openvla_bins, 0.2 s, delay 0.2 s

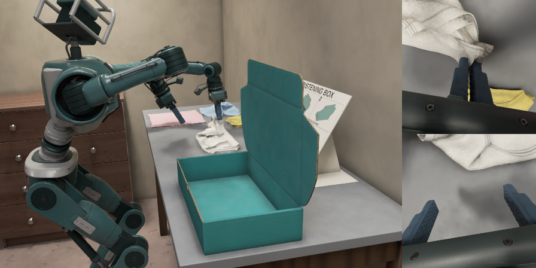R -87 -67 1598, 52 78 35, 21 28 -94, 90. L 80 -74 1719, 15 95 27, -21 -24 95, 5. Base. Camera 497, -4 -96 -29

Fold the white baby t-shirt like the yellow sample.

135 128 130 127 128 130 209 126 132 137 114 131 126 0 128 128 128
